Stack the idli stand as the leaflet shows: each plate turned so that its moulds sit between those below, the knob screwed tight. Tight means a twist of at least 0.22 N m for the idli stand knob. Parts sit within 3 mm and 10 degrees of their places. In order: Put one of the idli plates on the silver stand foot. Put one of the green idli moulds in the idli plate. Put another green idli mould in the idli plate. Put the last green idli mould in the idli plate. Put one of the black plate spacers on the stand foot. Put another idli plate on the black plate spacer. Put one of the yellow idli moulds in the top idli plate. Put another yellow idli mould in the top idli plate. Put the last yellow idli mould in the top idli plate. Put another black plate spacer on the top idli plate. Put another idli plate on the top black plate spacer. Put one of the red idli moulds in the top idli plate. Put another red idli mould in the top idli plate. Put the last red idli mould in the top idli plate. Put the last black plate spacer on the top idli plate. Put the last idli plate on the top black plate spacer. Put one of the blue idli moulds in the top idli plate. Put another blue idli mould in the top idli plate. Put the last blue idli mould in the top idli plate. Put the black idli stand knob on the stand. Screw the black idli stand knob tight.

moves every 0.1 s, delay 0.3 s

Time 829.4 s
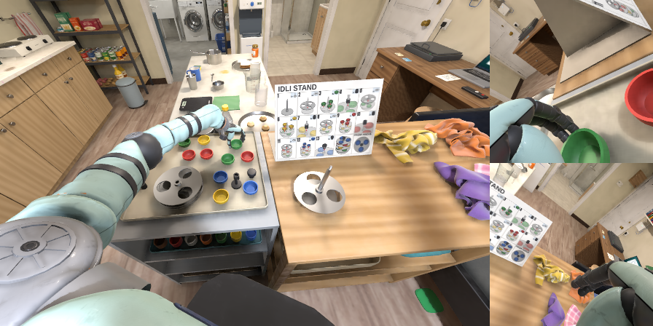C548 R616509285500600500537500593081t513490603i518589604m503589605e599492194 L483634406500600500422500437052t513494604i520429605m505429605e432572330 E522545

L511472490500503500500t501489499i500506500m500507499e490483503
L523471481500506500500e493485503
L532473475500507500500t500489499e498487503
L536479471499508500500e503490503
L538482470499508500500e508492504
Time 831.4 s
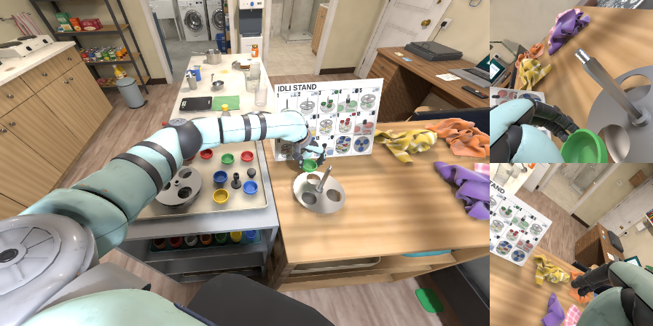C548 R616509285500600500537500593081t513490603i518589604m503589605e598492195 L551618357500600500402500480049t513491604i521430606m505429605e458565332 E522545

L499499499501500499500
hold
L498499499
hold
L499504499
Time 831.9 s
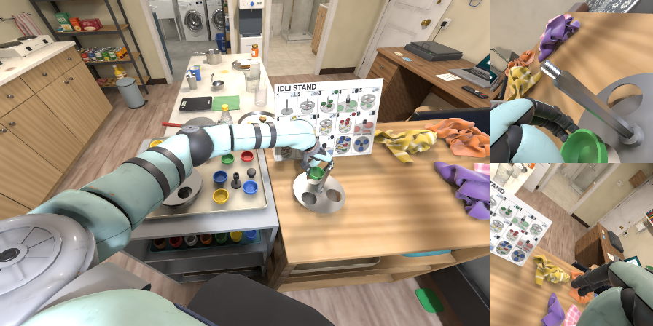C548 R615509285500600500537500593081t513490603i518589604m503589605e598492195 L556622353500600500401500484049t513491604i521430606m505429605e464568329 E522545

L500512499
L499515499e505506496
L498512500t501490499
L499507499t500495500i499502500m500503500
L499503499t500501500i500499500m500499500
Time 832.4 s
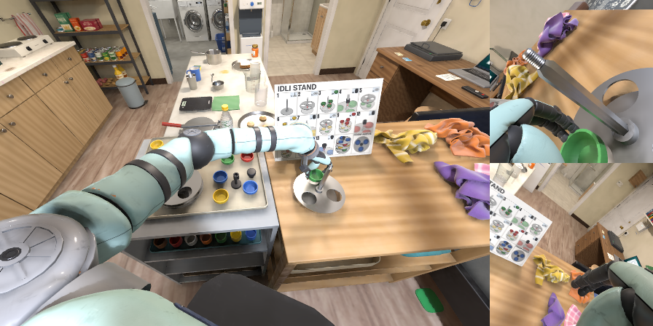C548 R616509285500600500537500593081t513490603i518589604m503589605e598492195 L556626353500600500401500484049t513491604i521430606m505429605e465570329 E522545

L499500499
Lt500501500i500498500m500498500
Lt500502500i500498500m500498500
Lt500503500i500496500m500496500
Lt500506500i500494500m500495500
